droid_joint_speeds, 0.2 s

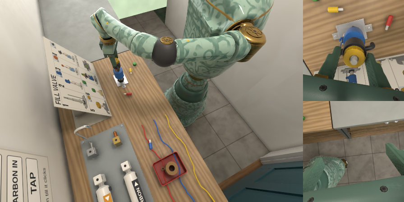R joints -25 74 72 142 -125 127 -22, 305 -378 294, 42 10 -90, 30 -95 4, 110. L joints 103 7 -96 63 132 -106 74, 560 26 177, 0 -1 -100, 25 97 -1, 45. Torso joints 343. Base. Camera 497 585 725, -11 -46 -88, -97 22 1

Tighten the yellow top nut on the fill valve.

[0.01, 0.01, 0.00, 0.01, 0.00, 0.00, 0.01, 0.00, 0.20, -0.01, -0.38, 0.08, 0.15, 0.33, 1.88, 0.59, 0.000, 0.000, 0.000, 0.00]
